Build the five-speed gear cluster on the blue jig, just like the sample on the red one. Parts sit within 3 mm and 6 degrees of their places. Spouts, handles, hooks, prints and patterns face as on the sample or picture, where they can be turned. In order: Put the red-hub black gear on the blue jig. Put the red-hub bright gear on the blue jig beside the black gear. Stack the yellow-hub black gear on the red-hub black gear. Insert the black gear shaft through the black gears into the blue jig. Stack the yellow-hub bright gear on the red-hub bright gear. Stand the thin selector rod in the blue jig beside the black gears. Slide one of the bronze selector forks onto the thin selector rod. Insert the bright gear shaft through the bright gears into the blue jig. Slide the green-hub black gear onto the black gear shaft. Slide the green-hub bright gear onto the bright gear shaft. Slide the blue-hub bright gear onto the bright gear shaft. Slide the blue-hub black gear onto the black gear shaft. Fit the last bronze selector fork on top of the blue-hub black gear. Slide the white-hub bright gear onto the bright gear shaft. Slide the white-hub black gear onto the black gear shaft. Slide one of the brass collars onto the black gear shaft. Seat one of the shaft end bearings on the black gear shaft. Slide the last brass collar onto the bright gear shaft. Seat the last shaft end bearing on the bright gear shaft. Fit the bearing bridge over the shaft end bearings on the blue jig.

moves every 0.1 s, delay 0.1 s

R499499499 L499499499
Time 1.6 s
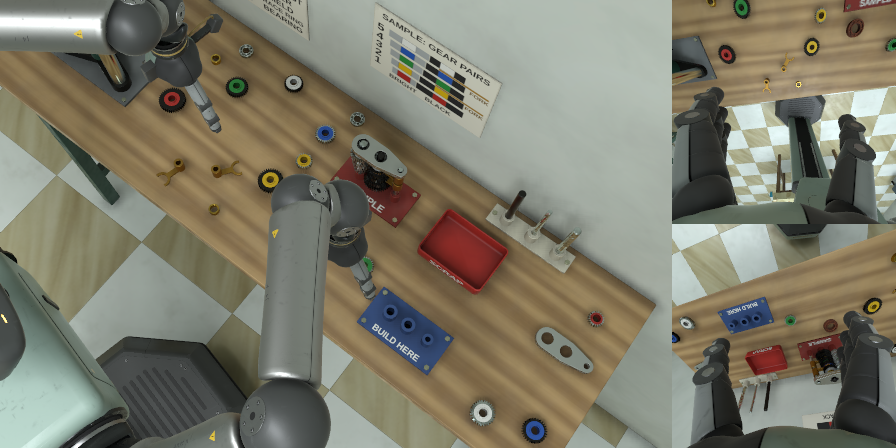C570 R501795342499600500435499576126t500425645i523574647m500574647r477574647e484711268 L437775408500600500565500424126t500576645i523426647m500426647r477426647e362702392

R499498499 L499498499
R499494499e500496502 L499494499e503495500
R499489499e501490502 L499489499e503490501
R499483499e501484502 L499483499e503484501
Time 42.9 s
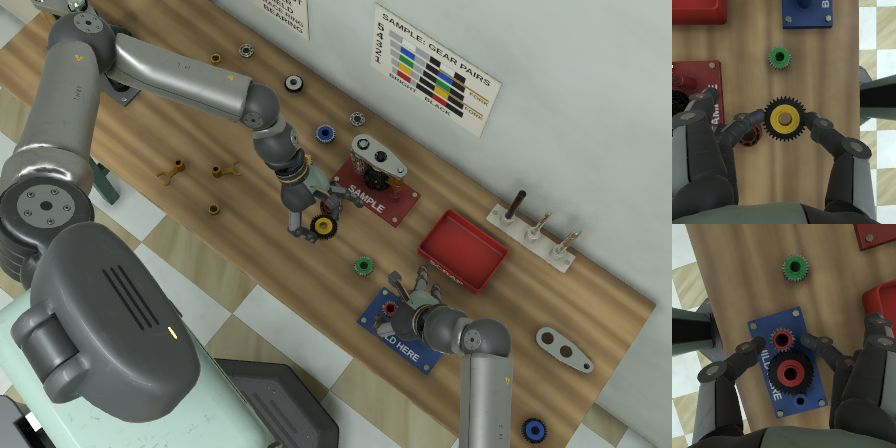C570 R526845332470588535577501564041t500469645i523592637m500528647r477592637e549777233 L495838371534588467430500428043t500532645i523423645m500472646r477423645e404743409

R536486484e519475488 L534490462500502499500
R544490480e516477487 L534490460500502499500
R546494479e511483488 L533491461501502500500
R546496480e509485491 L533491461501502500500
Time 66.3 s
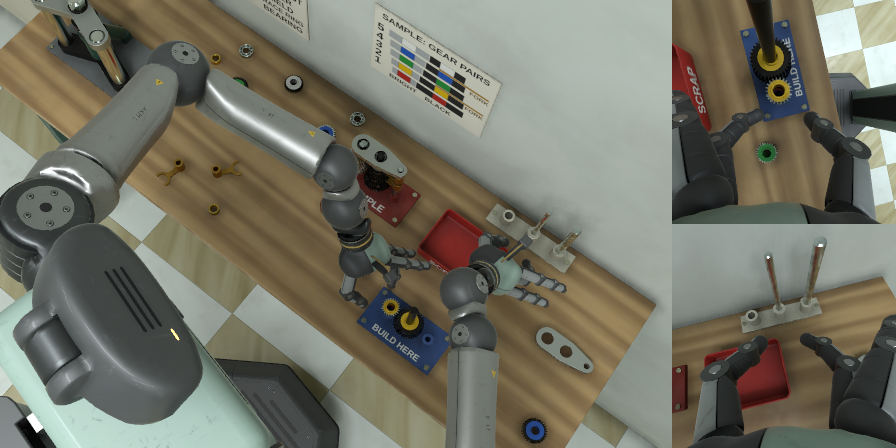C570 R582832357557568546562501422037t500472645i523602629m500527647r477601631e544781237 L517837341526588460416501446046t500533645i523399631m500469647r477402633e437750402

R514504531505524491500e484497567 L459500535500527500500i500497497
R512503517504520491500e484495555 L460501535500528500500r500495496
R508499507502511493500 L460502534500528501500
L461501533500527501500r500496496
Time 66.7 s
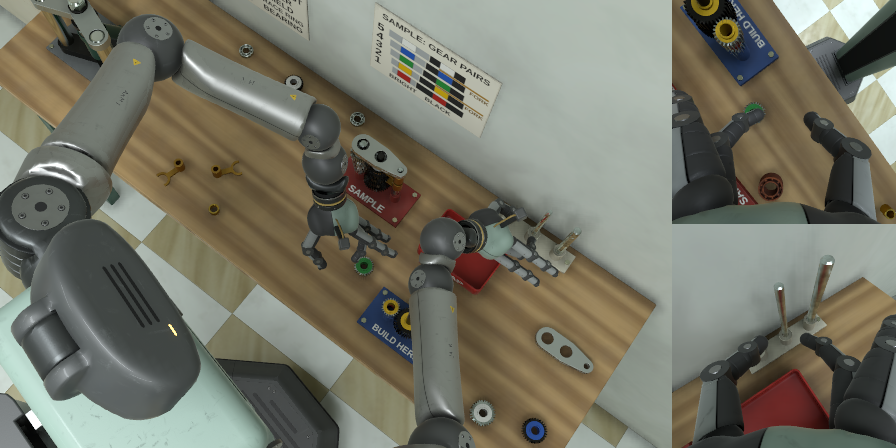C570 R587834368575559529535500406037t500472645i523602629m500527647r477601631e537782263 L499837357509588453401501484046t500533645i523400631m500469647r477401633e428742407

L460501533501527501500r500497497
L461501532501527500500r500497497e501485503
L460502534500528500500e503484502
L460502534500528501500e506486501
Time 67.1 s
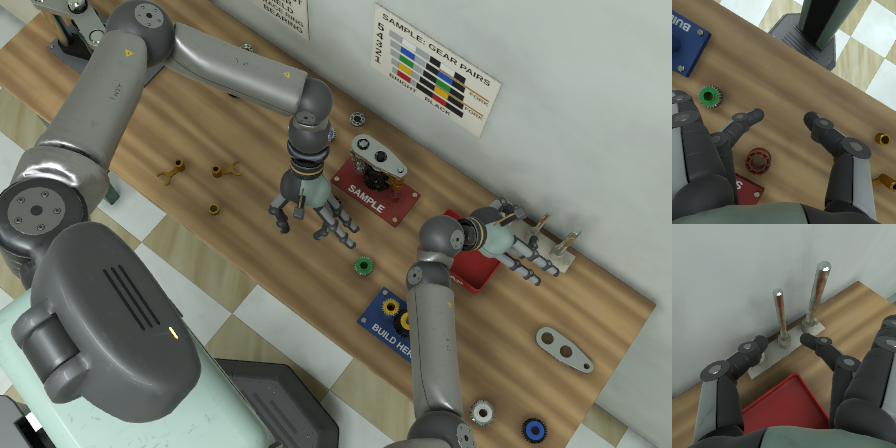C570 R588834368577558528534500406037t500472645i523602629m500527647r477601631e536781266 L481838372490588454403501525046t500533645i523400631m500469647r477401632e426735410

L460502534501528501500e506488501
L461501532501527500500r500496496e502487501
L460501532500527500500
L459502533500528501500
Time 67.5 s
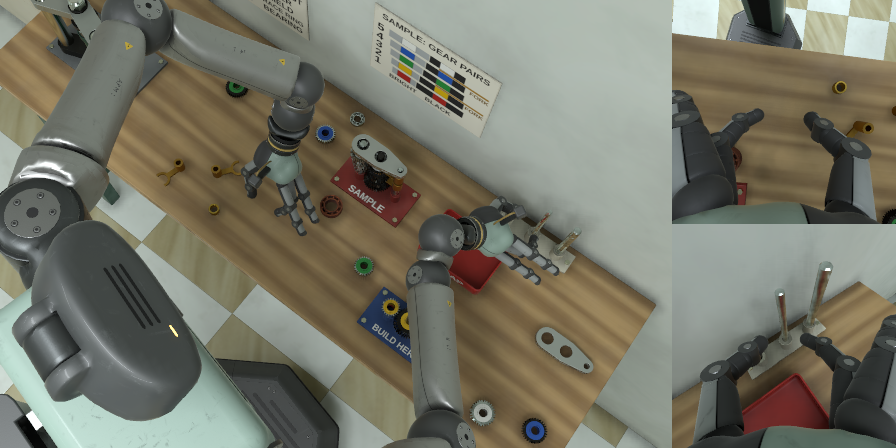C570 R588833369577558528534499406037t500472645i523602629m500527647r477601631e537781266 L461839389470588464424501565046t500533645i523400631m500469647r477400631e425728411

L460504532501528500500
L461506531501527500500
L463510529500527501500
L469513524500528500500e505500500
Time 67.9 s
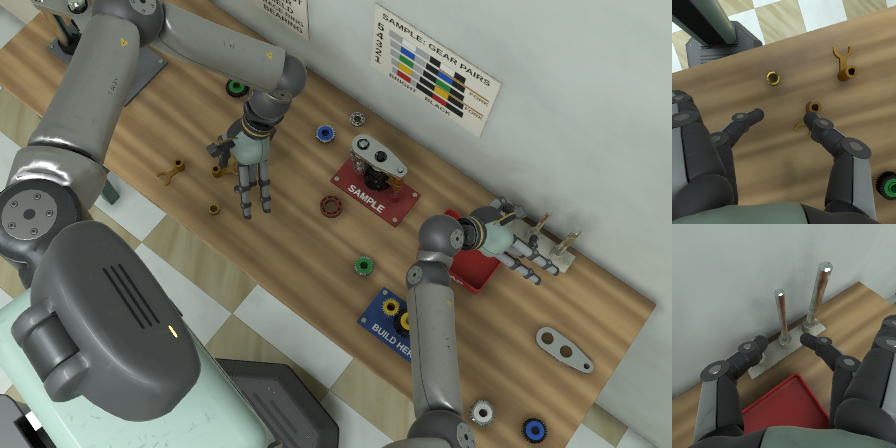C570 R588834369577558528535499406037t500472645i523602629m500527647r477601631e537781266 L446842402460589477452501588046t500533645i523400631m500469647r477400631e423726411

L481515515501528500500e507504498
R500499498 L490513507501524500500e505511498
L496507501501513500500
L499501499501504500500
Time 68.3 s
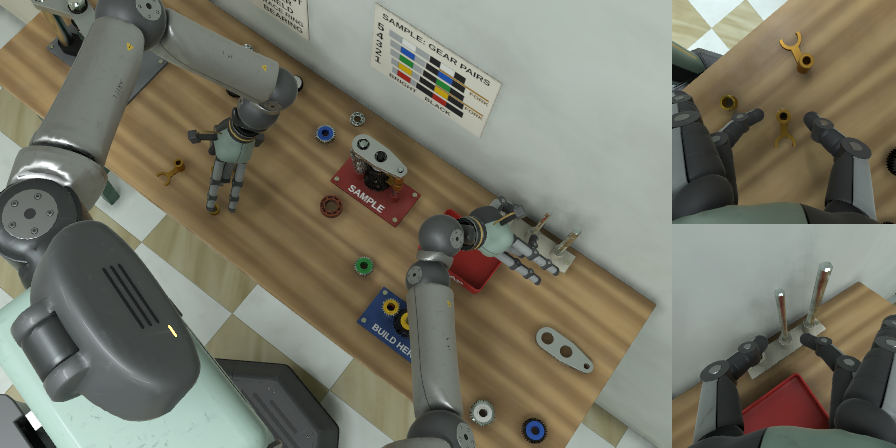C570 R588834369577558528534500406037t500472645i523602629m500527647r477601631e537781266 L438848409454589494487501599046t500533645i523400631m500469647r477400631e424728411

hold
hold
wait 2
L500499497
L501499497
